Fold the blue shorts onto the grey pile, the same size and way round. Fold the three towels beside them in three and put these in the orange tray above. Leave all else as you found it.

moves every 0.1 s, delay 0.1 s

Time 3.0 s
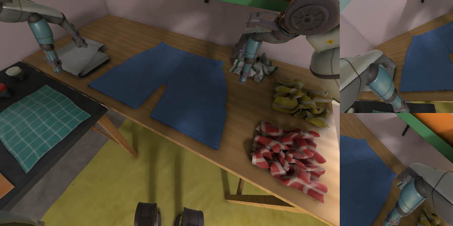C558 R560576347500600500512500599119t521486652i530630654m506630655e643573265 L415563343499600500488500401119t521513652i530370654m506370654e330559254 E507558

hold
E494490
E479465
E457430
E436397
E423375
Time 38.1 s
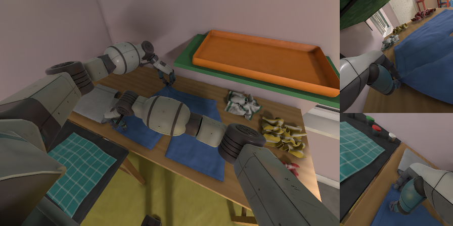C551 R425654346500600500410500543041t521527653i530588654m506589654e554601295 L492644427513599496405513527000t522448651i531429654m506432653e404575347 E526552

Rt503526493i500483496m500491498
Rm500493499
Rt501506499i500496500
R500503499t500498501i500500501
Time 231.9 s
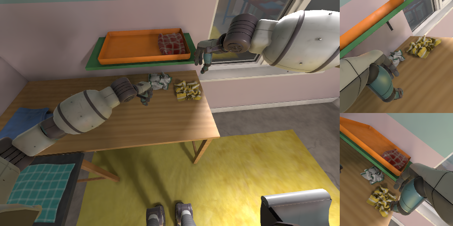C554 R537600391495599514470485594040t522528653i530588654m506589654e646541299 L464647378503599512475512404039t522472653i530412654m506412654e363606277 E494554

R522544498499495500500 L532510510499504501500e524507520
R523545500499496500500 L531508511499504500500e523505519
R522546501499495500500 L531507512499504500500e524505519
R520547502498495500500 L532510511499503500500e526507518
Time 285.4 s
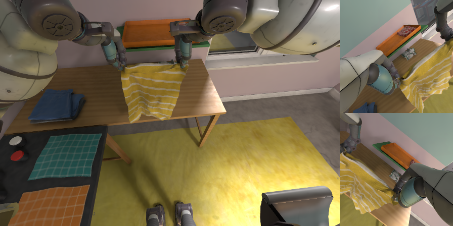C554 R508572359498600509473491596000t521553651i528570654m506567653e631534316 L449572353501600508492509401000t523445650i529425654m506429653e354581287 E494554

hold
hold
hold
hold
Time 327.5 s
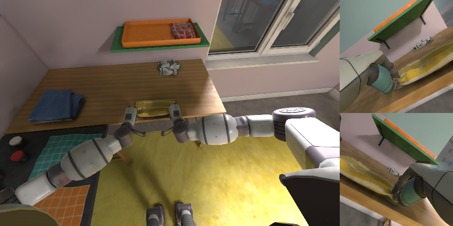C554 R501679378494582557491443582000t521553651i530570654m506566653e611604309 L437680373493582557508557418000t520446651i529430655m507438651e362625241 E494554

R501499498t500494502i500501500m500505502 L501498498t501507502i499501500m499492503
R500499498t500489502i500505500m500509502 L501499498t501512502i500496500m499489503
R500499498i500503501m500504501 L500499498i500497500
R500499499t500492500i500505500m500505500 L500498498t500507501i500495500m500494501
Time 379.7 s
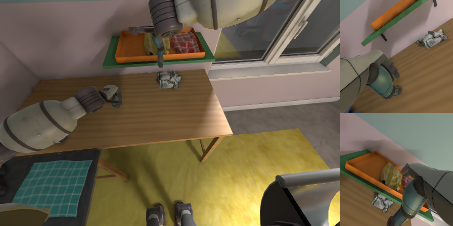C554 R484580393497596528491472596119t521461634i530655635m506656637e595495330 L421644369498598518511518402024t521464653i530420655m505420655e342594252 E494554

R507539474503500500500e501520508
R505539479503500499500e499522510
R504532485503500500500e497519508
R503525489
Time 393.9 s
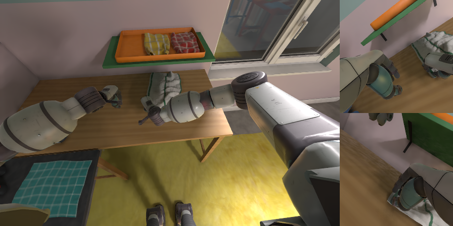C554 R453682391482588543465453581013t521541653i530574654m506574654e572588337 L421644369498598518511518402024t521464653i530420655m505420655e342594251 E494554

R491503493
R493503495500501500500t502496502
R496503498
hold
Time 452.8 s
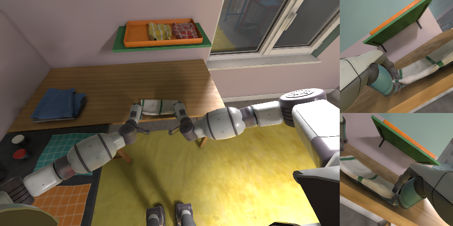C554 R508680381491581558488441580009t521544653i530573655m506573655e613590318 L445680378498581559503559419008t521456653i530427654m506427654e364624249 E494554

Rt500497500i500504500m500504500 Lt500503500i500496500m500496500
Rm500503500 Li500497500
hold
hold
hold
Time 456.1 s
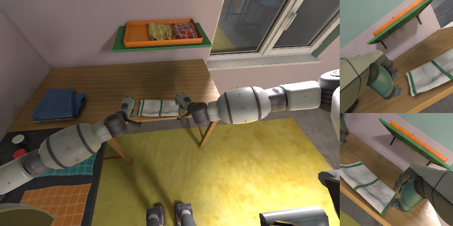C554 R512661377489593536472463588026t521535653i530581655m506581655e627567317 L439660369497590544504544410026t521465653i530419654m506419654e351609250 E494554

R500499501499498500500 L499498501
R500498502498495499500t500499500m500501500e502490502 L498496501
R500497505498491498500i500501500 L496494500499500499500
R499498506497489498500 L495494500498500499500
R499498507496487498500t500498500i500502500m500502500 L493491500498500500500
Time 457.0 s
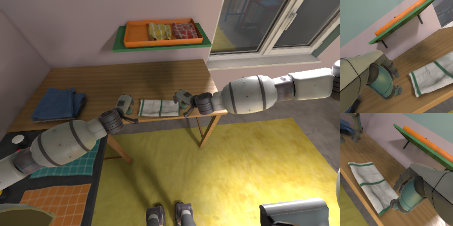C554 R511660380486595526451470582030t521533653i530583655m506583655e627556318 L436656369498591541505541409026t521465653i530419654m506419654e348605250 E494554

R497499509495484497500t501499500i500500499m500501500 L493493500498500500500e493489502
R496499508496484497500t500497500i500503500m500503500 L493493500498499500500
R496499508496484497500t500499500i500501500m500501500 L493492500498499500500
R496500508496484496500t500496500i500504500m500503500 L494492500
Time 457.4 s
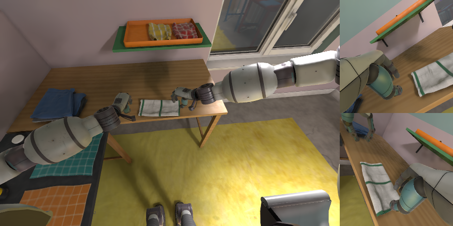C554 R510660383486598516430479568035t521530653i530586655m506586655e623546323 L433652369498592538506538408026t521465653i530419654m506419654e346601251 E494554

R495500508497484496500t500499500i500501500m500501500 L494493500499499500500
R494501508497484496500t500496500i500504500m500504500 L494494500
R494502507497484496500t500499500i500501500m500501500 L494494500498499500500
R494502508498484495500t500496500i500504500m500503500 L494493501
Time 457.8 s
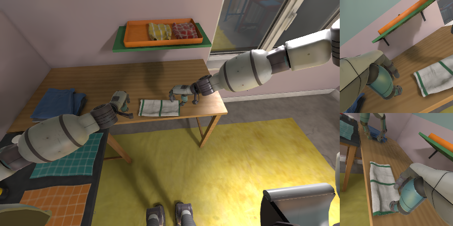C554 R508660385488599509416485552041t521527653i530589655m506589655e612534331 L431650369497593537507537407026t521465653i530419654m506419654e344599251 E494554

R494503508498484495500t500499500i500501500m500501500 L493494501499499500500
R493503508498484496500t500496500i500504500m500504500 L493494500499499500500
R493504507497484496500e466491513 L493494500
R492506507498484495500i500502500e468498512 L492493500499499500500
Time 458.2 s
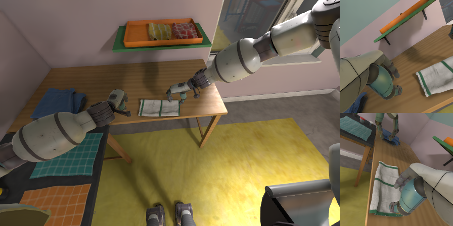C554 R506661388492600504407491534046t521525653i530592655m506591655e598526337 L428648369497594535508535407026t521465653i530419654m506419654e343597251 E494554

R492510507498484495500e470504512 L490493500
R492516506499484495500e471512512 L490494500
R493520506499485496500e475518510 L491494501
R494521504500489497500e485522506 L494494501
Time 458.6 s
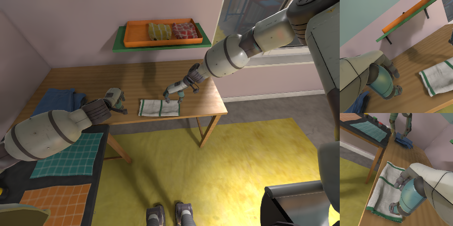C554 R503665391498600500401498510052t521522653i530594655m506594655e586528342 L424645369496594534509534406026t521465653i530419654m506419654e341594250 E494554

R497523501500494498500e495525503
R500521499e502523501
R501515501e503517500
R501508501e503510499
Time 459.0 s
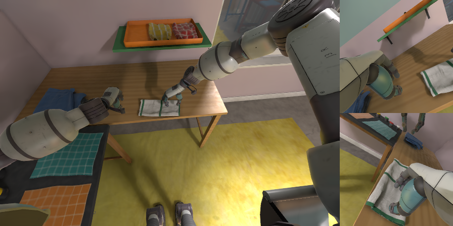C554 R501674391501600500400501499052t521522653i530594655m506594655e582537344 L423644369497594534509534406026t521465653i530419654m506419654e340592249 E494554

L500501500
hold
hold
hold
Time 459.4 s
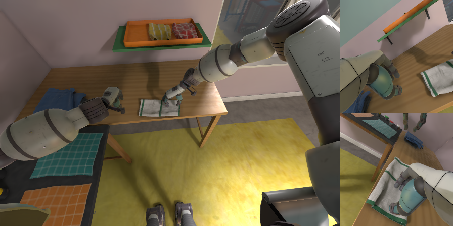C554 R501676392501600500400501499052t521522653i530594655m506594655e583540344 L423644369497594534509534407026t521465653i530419654m506419654e340592249 E494554

hold
R500501500
R500507500
R500514500
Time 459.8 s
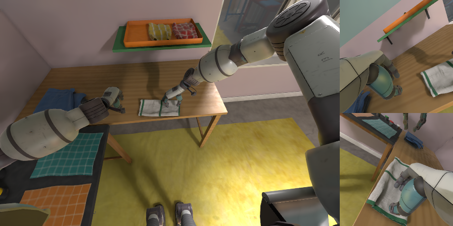C554 R502677392501600500400501499052t521522653i530594655m506594655e583540344 L423644369497594534509534406026t521465653i530419654m506419654e340592249 E494554

R500518499
R500517499
R500511501
R500507500
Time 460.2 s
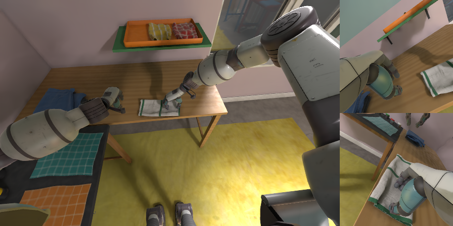C554 R502683392501600500400501499052t521522653i530594655m506594655e582545344 L423644369497594534509534406026t521465653i530419654m506419654e340592249 E494554

R500505500
hold
R500504500
hold
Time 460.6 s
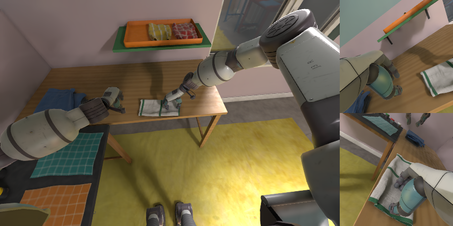C554 R501683392501600500400501499051t521521653i530593655m506594654e582546345 L423644370497594534509534406026t521465653i530419654m506419654e340592250 E494554

R501503500
hold
Rt501501500i500501500
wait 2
Rt500501500
Rt501510499i500494500m500497500
Rt501520497i500488499m500494499
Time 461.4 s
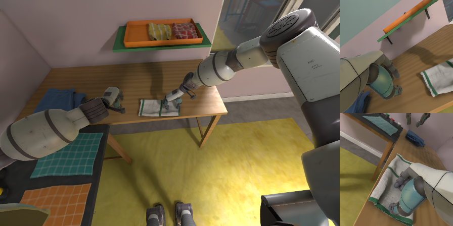C554 R501683392501600500400501499051t521522653i530594654m506594654e582546344 L423644369497594534509534406026t521465653i530419654m506419654e340592249 E494554

Rt502526495i500483497m500491498
Rt502524494i500483496m500490498
Rt501512497i500490498m500492499
R501502500t500500501i500497500m500496500
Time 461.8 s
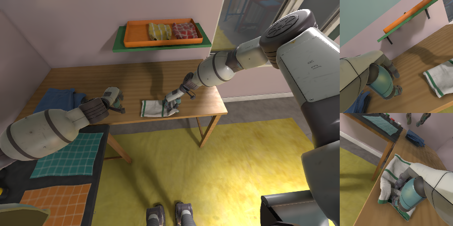C554 R501684392501600500400501499011t523549648i530577652m506583652e582546344 L423644369497594534509534406026t521465653i530419654m506419654e340592249 E494554

Rt499494503i500501501m500498501
R500503499t499493503
Rt499494502i500502501m500499501
R501504500t499495502
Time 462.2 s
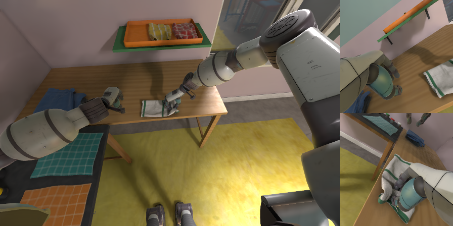C554 R501684392501600500400501499013t523545651i530577652m506581653e582546344 L423644370497594534509534407026t521465653i530419654m506419654e340592249 E494554

Rt499495502i500502502
R501505500t499495501i500503501
Rt499492501i500505501m500502501
R501504500t499490501i500508501m500504501
Rt500489502i500508502m500505501
Rt500491502i500508502m500506501
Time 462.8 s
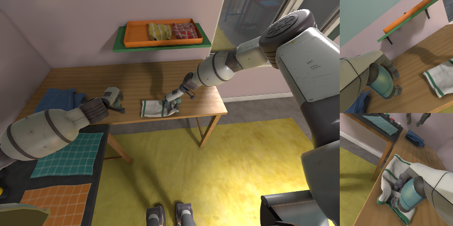C554 R501684392501600500400501499021t521538652i530579653m506581654e582546344 L423644370497594534509534406026t521465653i530419654m506419654e340592249 E494554

Rt500492501i500507501m500505501
Rt500493501i500507501m500504501
R500504499i500507501
Rt500502500i500500501m500498500
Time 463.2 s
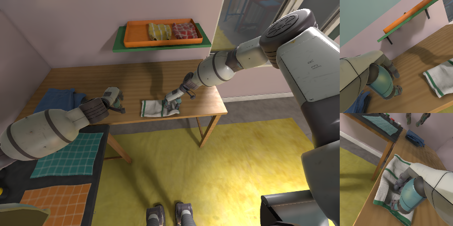C554 R501683392501600500400501499033t521531653i530584654m506585654e582546344 L423644370497594534509534406026t521465653i530419654m506419654e340592249 E494554

Rt501509498i500496499
R501504500t502519496i500490498m500495499
R501503500t503526493i500485496m500492498
R501503500t502523492i500485495m500492497
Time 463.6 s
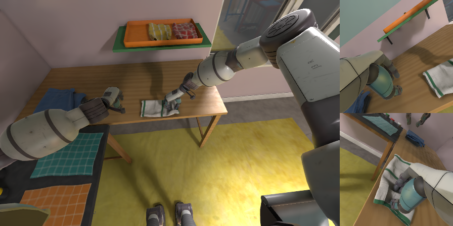C554 R501684392501600500400501499023t522538652i530581654m506583654e582546344 L423644369497594534509534406026t521465653i530419654m506419654e340592249 E494554

Rt501516494i500488496m500493498
R501503500t500509497i500491498
Rt500505499i500493499m500498500
Rt499502500i500495499
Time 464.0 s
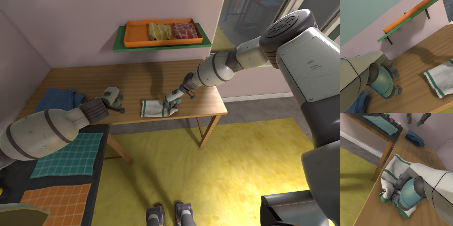C554 R501684392501600500400501499003t524552648i530574652m506576652e582546344 L423643369497594534509534407026t521465653i530419654m506419654e340592249 E494554

R501504499t499499501i500497500m500499501
R501505499t499497502i500499500m500500501
Rt499496502i500501501m500501501
Ri500500501m500501501
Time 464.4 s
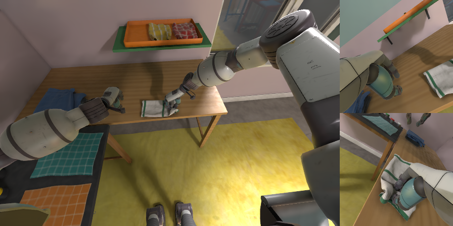C554 R501684392501600500400501499005t523548650i530573653m506575653e582547344 L423644370497594534509534407026t521465653i530419654m506419654e340592249 E494554

R501504500t499497501i500501501
Rt500505499i500496499m500498500
Rt501514496i500491497m501495499
Rt502522492i499486495m501492498
Rt502521491i499485494m500492497
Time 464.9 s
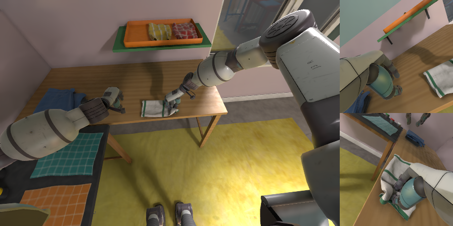C554 R501684392501600500400501500003t523549651i530572653m506574653e582547344 L423644369497594534509534406026t521465653i530419654m506419654e340592249 E494554

Rt502521491i499484494m500492497
hold
Rt502521491
Rt502522491i500483494
R502504500
Rm501492497
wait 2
R500499500500500500500i500482494
R500496499e504498499
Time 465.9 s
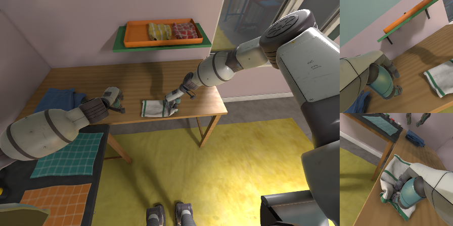C554 R501684392501600500400501499002t523550651i529572654m506573654e582547344 L423644369497594534509534407026t521465653i530419654m506419654e340592249 E494554

R500491499t502523490m500492496e508497498
R499485499t502524490i499482493m500491497e510495497
R496480500e509492497
R494478500e507490498
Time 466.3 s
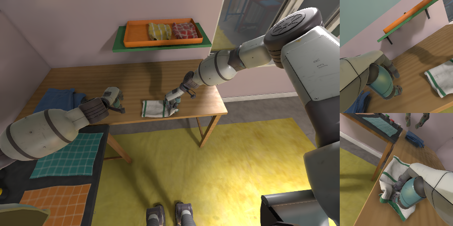C554 R501680391501600500400501499001t523550651i530571654m506572653e585545343 L423643369497594534509534406026t521465653i530419654m506419654e340592249 E494554

R493479499t502525490m500491496e506491498
R492478500e506491498
R491477501500500501500e505490498
R490479500500502501500t502525489i499481492e503490499
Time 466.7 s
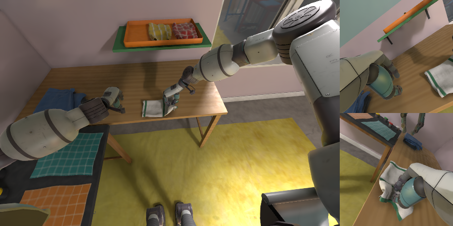C554 R498671392501600500400501499001t523550652i530571654m506571654e588541342 L423643370497594534509534407026t521465653i530419654m506419654e340592249 E494554

R489481500500503502500e501488500
R488480501500504502500e499486500
R489483502500504502500
R490485501500504501500
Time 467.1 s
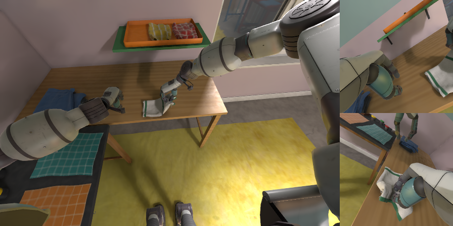C554 R494663392499600501400499503001t523550652i530572654m505571654e588536342 L423643369497594534509534407026t521465653i530419654m506419654e340592249 E494554

R492489501500503501500
R493492500500502501500
R496496500
hold
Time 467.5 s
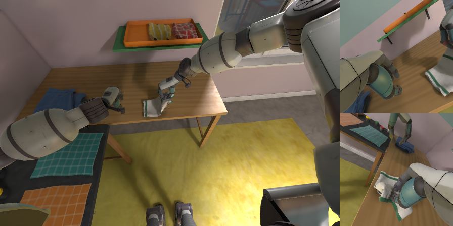C554 R491658393497600501400497507001t523550652i530572654m505571654e587532342 L423644370497594534509534407026t521465653i530419654m506419654e340592249 E494554

hold
hold
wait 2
R496495501500502500500
R492488502500503501500
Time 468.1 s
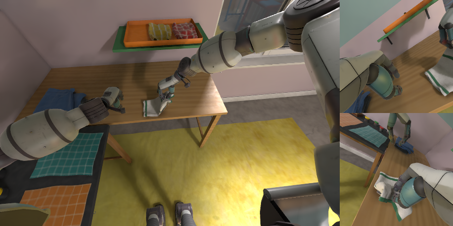C554 R490657393497600501400497507001t523550652i530572654m505571654e587532342 L423644369497594534509534407026t521465653i530419654m506419654e340592249 E494554

R487479503500505502500
R485475503500506503500
R483469505500507503500
R484465506500508503500
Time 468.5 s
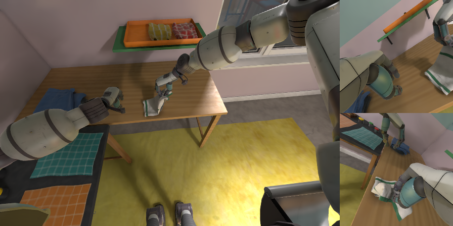C554 R485650394495600501401494514001t523550652i530572654m505572654e585526342 L423644369497594534509534406026t521465653i530419654m506419654e340592249 E494554

R485462507501510504500
R488461507501512505500
R489460506501513505500
R491458506502513505500
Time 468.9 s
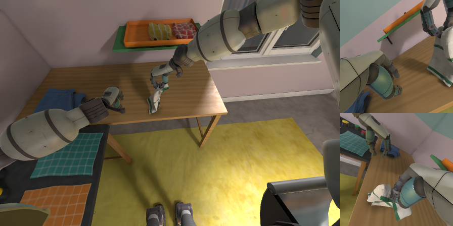C554 R479635396489599503404489527001t522550652i530572654m505572654e584515340 L423644369497594534509534406026t521465653i530419654m506419654e340592249 E494554

R491458507502513505500
R492459507502513505500m501490496
R492459507503513505500
R492459507504513504500
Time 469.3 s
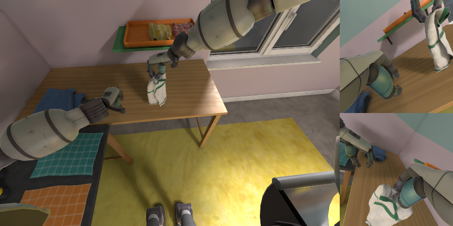C554 R475619399483598508412482543001t522550652i530572654m505572654e583501337 L423644369497594534509534406026t521465653i530419654m506419654e340592249 E494554

R492458506504513504500
R492459506505514505500t503525489
R493459506505514505500i499480492e483462484
R493460507505514505500e481462483
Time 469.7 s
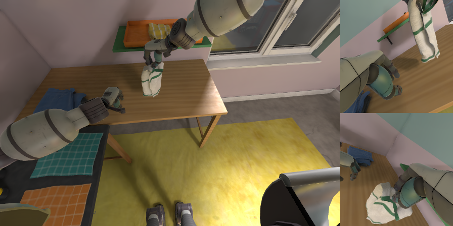C554 R472602402479596516422473557001t522550652i530571654m506572655e579486331 L423644369497594534509534407026t521465653i530419654m506419654e340592249 E494554

R492458507505514505500e482466483
R492458507505514504500e485470483
R493458507505514504500
R493460506505514504500e487475484
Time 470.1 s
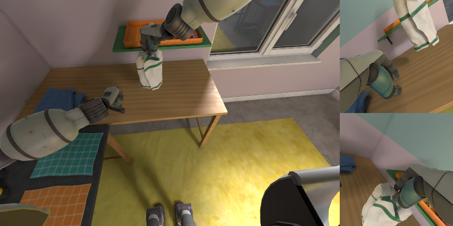C554 R469585406476593527437464569001t521550652i529571654m506572655e573472324 L423643369497594534509534407026t521465653i530419654m506419654e340592249 E494554

R492460507506514505500e492481487
R492458508506514504500e496487490
R493460507506513503500e497490492
R492457507506512502500e499492493
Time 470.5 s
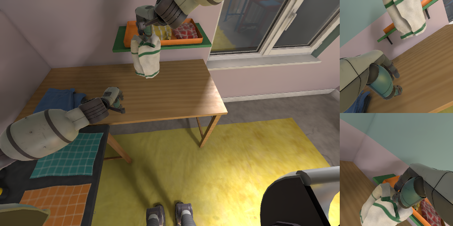C554 R466570408476590537452456576001t521550652i529571654m506572655e569465319 L423644369497594534509534407026t521465653i530419654m506419654e340592249 E494554

R492460506506512502500e502497497
R491459507506512502500e504501500
R492459507506511502500e502503502
R492459508506511501500e502505504
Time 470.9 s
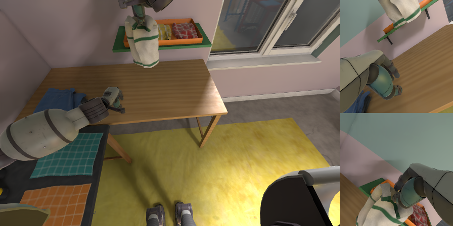C554 R463552412481585548468448579001t521550651i529571654m506572655e570463317 L423644369497594534509534406026t521465653i530419654m506419654e340592249 E494554

R493460508506512501500t504525489e503510508
R492459508507512502500e499512510
R493462508506511502500
R494471506505509501500
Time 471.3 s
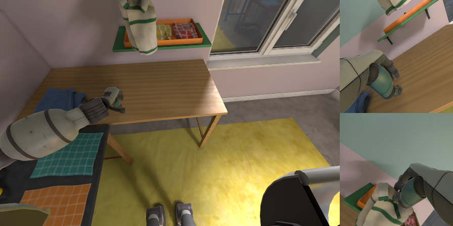C554 R461537415487582556481442579001t520550651i529571654m506572655e571465319 L423643369497594534509534407026t521465653i530419654m506419654e340592249 E494554

R494475505504507501500
R495480503504505501500
R498490502502503500500
R500497501
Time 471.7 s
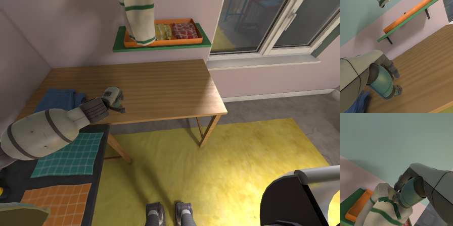C554 R459524418493577563492437577001t520550651i529571655m506572655e566464319 L423644370497594534509534407026t521465653i530419654m506419654e341592250 E494554

hold
hold
hold
B502500500
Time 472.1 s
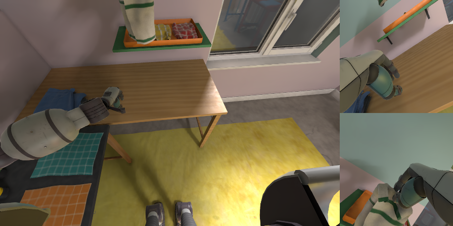C554 R458523419494577563492436577001t520550651i529571655m506572655e565464319 L423644370497594534509534406026t521465653i530419654m506419654e340592249 E494554

B510503500
B524506500
B539510500
B551513500
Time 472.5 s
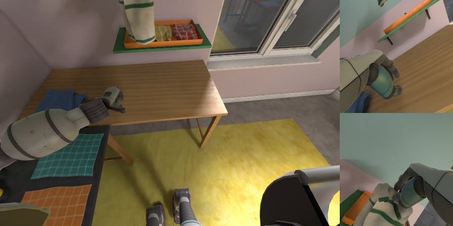C554 R458522419494576564493436576001t520550651i529571655m506572655e564464321 L423643371496594535509535407026t521465653i530419654m506419654e339593252 E494554

B559515500
B562516500
B560515500
B553514500
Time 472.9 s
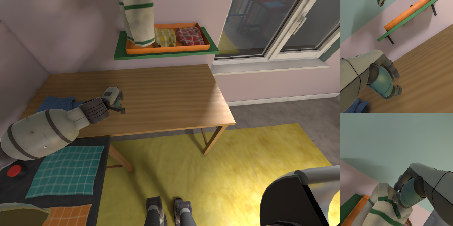C554 R458524418494577563492436577001t520550651i529571655m506572655e564464322 L423644369497594534509534406026t521465653i530419654m506419654e339592252 E494554

B542511500
B528507500
hold
hold
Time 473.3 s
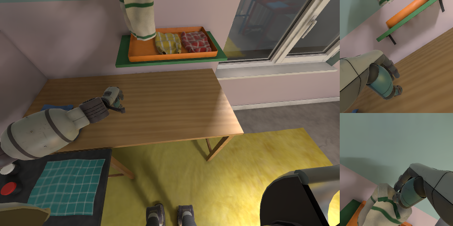C555 R458524418494577563492437577001t520550651i529571655m506572655e566463318 L423644369497594534509534406026t521465653i530419654m506419654e341592248 E494555

L502496495501500500500
hold
hold
hold
